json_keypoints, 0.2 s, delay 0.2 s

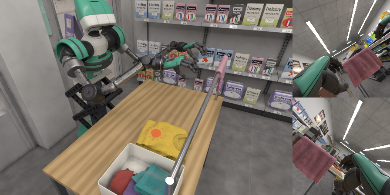R 759 -98 301, 77 13 -62, 61 11 78, 45, tips 15 17 124, 21 76 125, 4 76 125, -13 77 122, -27 79 109. L 734 194 284, 77 -34 -54, -50 21 -84, 45, tips 15 -17 125, 21 -76 126, 4 -77 126, -13 -78 122, -28 -79 110. Base. Camera 929 -877 666, -40 74 -55, 88 47 -2
{"right": {"points": [666.8, -114.4, 375.7, 739.6, -101.8, 275.8, 779.1, -94.9, 326.3], "thumb": [14.7, 16.7, 124.1], "index": [21.4, 76.2, 125.3], "middle": [3.6, 76.4, 125.3], "ring": [-12.5, 77.4, 122.0], "little": [-27.0, 79.0, 109.4]}, "left": {"points": [641.6, 234.8, 349.3, 718.0, 201.2, 257.2, 750.2, 187.6, 311.5], "thumb": [14.8, -16.9, 124.5], "index": [21.3, -76.5, 125.5], "middle": [4.1, -76.5, 125.6], "ring": [-12.6, -77.6, 121.9], "little": [-27.9, -79.4, 109.6]}, "base": [0.0, 0.0, 0.000]}

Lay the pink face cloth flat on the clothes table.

{"right": {"points": [685.5, -89.5, 377.5, 774.0, -71.2, 292.1, 804.0, -65.0, 349.1], "thumb": [14.8, 16.9, 124.1], "index": [21.3, 76.3, 125.3], "ring": [-12.5, 77.1, 122.0], "little": [-27.1, 78.3, 109.4]}, "left": {"points": [680.0, 194.1, 367.1, 768.1, 166.2, 284.0, 796.1, 157.8, 341.7], "thumb": [15.0, -17.3, 124.5], "ring": [-12.6, -77.1, 121.9], "little": [-27.9, -79.2, 109.6]}, "base": [0.0, 0.1, 0.000]}
